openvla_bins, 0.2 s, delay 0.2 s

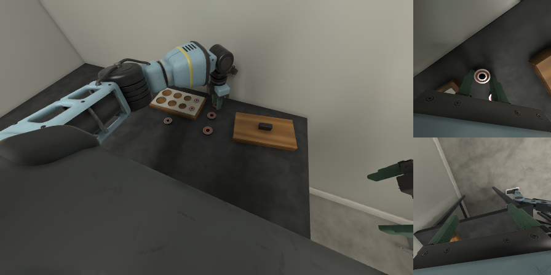R 407 147 319, 0 55 83, -39 77 -51, 110. L 47 -158 648, 0 54 84, 42 76 -49, 35. Base. Head 23 57. Camera 1257, 0 -54 -84

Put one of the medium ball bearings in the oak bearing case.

128 128 128 128 128 128 255 127 122 120 128 128 128 68 128 128 128 128 128
